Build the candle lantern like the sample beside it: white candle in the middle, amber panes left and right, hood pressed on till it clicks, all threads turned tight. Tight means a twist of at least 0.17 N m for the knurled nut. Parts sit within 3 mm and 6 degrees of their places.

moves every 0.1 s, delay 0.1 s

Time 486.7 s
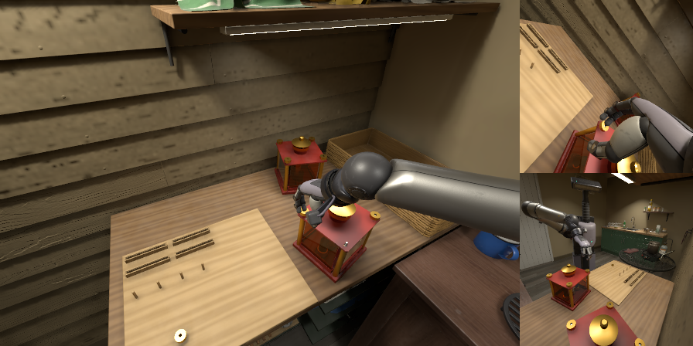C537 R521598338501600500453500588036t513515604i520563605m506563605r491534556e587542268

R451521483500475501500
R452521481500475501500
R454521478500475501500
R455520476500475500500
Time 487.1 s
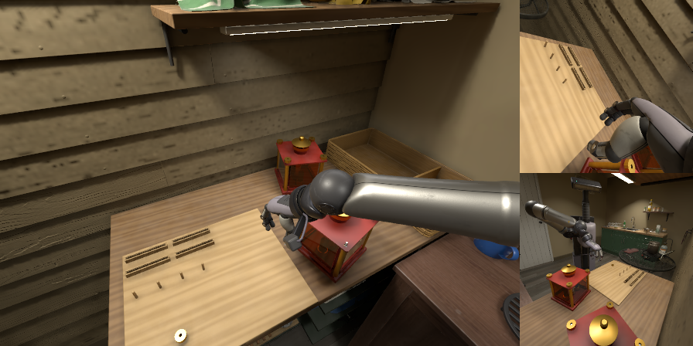C537 R505606332500600500429500571036t513515604i520563605m506563605r491534556e581542276

R457520474500475500500
R458520473500475500500
R460521471499475501500
R461521470499475501500e482514523
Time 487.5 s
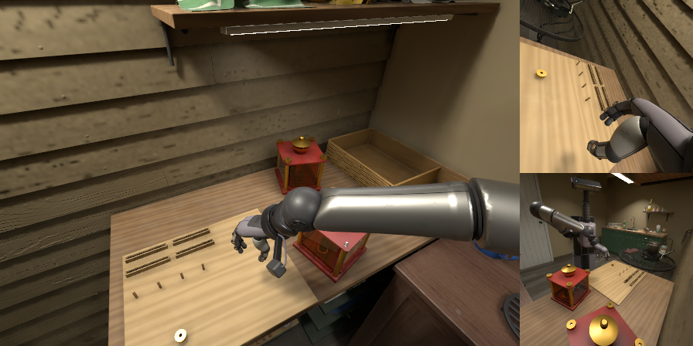C537 R491613323501600500412500547036t513515604i520563605m506563605r491534556e575544283

R463521468500476501500e481516523
R465521467500476500500
R466521467500475500500
R467521468500475500500
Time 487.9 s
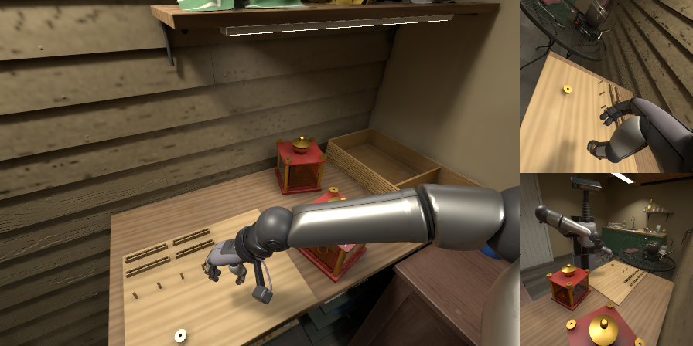C537 R480619314500600500403500524036t513515604i520563605m506563605r491534556e570548289

R467521470500475501500
R467520472500475501500
R466521475500475500500
R466521477500476500500
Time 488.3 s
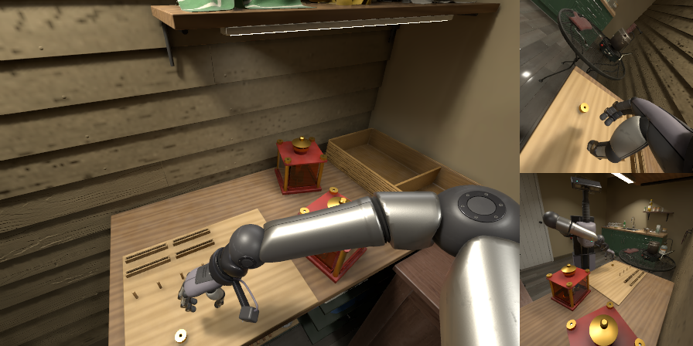C537 R468627303500600500400500491036t513515604i520563605m506563605r491534556e559556298

R467520479500478500500e468533517
R471519482499480501500e471530513
R480518487500486501500e478526509
R488517492500492500500e486516505
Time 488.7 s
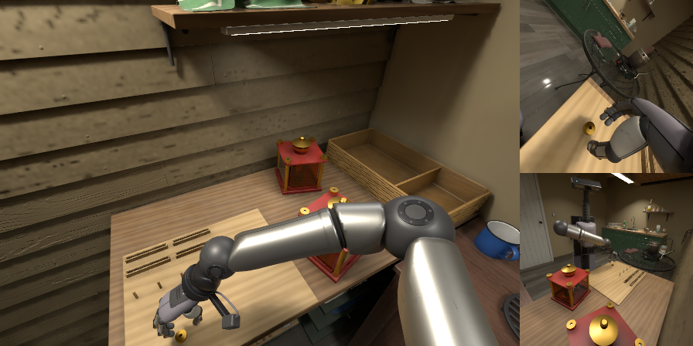C537 R458634297500600500405500468036t513515604i520563605m506563605r491534556e549566303

R495513496e493511503
R498508499500499500500e497504501
Re499500500
hold
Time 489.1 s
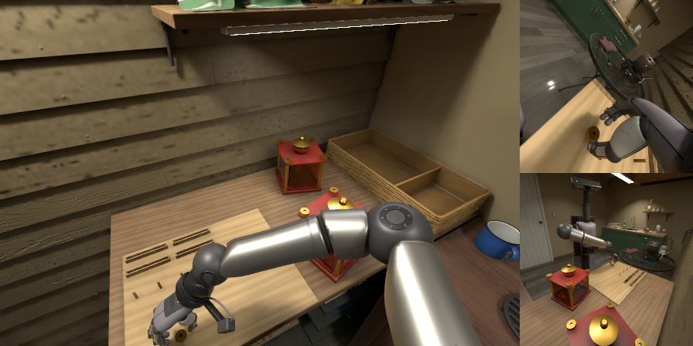C537 R457638297500600500406500465036t513515604i520563605m506563605r491534556e547568304

hold
hold
R500500499
hold
hold
R501500499
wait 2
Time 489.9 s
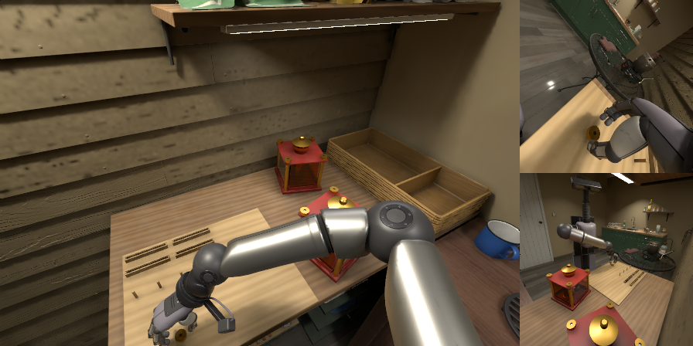C537 R457637297500600500406500465036t513515604i520563605m506563605r491534556e547567304

hold
R499504499
R499507500
R499510500
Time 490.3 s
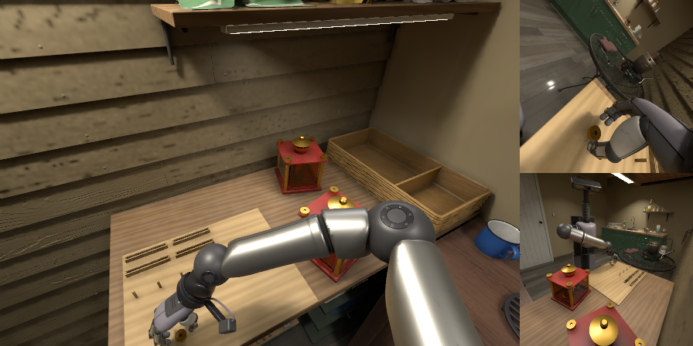C537 R457638297500600500406500465036t513515604i520563605m506563605r491534556e547568304

R500510500t500504500i500497500m500496500
R500508500t500505500i500496500
R500505499i500496500m500496500
R500503499t500503500i500496500m500496500
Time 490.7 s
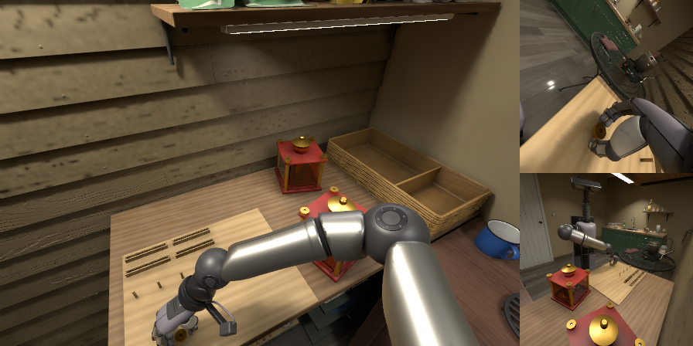C537 R457641297500600500406500465028t513519604i520560605m506560605r491534556e546569304

Rt500503500i500496500m500496500
Ri500496500m500496500
R499500500t500503500i500496500m500496500
Ri500496500m500496500
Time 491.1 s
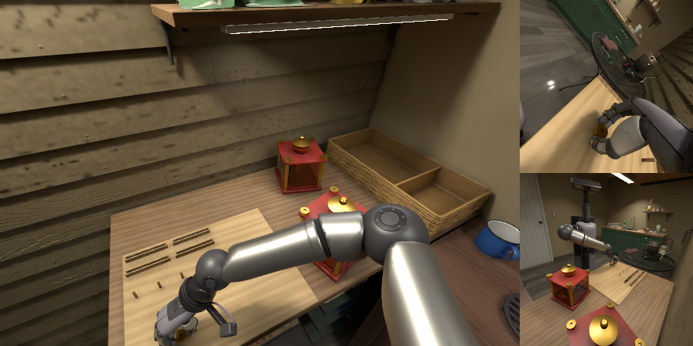C537 R457642297500600500406500465021t513522604i520555605m506555605r491534556e546570304

Rt500503500i500496500m500495500
Rt500498500i500496500m500501500
Ri500496500
Rt500501500i500501500m500499500
